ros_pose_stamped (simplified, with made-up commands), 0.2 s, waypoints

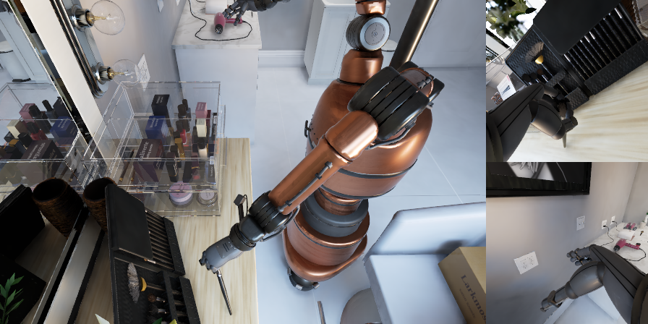R 499 -356 352, 72 31 -62, 42 -91 4, 81, tips 13 -10 103, 18 89 104, 3 90 105, -11 90 102. L 537 505 99, 18 -4 -98, -84 -52 -13, 0, tips 15 -33 90, 17 -41 90, 5 -38 53, -9 -37 46. Camera 474 793 779, -2 -68 -74, -100 2 1
right_pose: {position: {x: 0.4989, y: -0.3559, z: 0.3516}, orientation: {x: -0.876, y: -0.203, z: -0.430, w: 0.079}}
right_gripper: {position: 0.0806}
right_thumb: {thumb_x: 0.0125, thumb_y: -0.0103, thumb_z: 0.1033}
right_index: {index_x: 0.0178, index_y: 0.0890, index_z: 0.1043}
right_middle: {middle_x: 0.0033, middle_y: 0.0896, middle_z: 0.1053}
right_ring: {ring_x: -0.0106, ring_y: 0.0899, ring_z: 0.1022}
left_pose: {position: {x: 0.5372, y: 0.5045, z: 0.0990}, orientation: {x: -0.868, y: 0.489, z: -0.089, w: 0.024}}
left_gripper: {position: 0.0000}
left_thumb: {thumb_x: 0.0148, thumb_y: -0.0329, thumb_z: 0.0897}
left_index: {index_x: 0.0172, index_y: -0.0408, index_z: 0.0904}
left_middle: {middle_x: 0.0054, middle_y: -0.0381, middle_z: 0.0528}
left_ring: {ring_x: -0.0087, ring_y: -0.0368, ring_z: 0.0463}

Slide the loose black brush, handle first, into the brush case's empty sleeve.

right_pose: {position: {x: 0.4989, y: -0.3560, z: 0.3516}, orientation: {x: -0.876, y: -0.203, z: -0.431, w: 0.079}}
left_pose: {position: {x: 0.5357, y: 0.4892, z: 0.0849}, orientation: {x: -0.846, y: 0.531, z: -0.031, w: 0.048}}
left_thumb: {thumb_x: 0.0155, thumb_y: -0.0390, thumb_z: 0.0860}
left_index: {index_x: 0.0174, index_y: -0.0357, index_z: 0.0868}
left_middle: {middle_x: 0.0054, middle_y: -0.0381, middle_z: 0.0529}
left_ring: {ring_x: -0.0087, ring_y: -0.0370, ring_z: 0.0458}
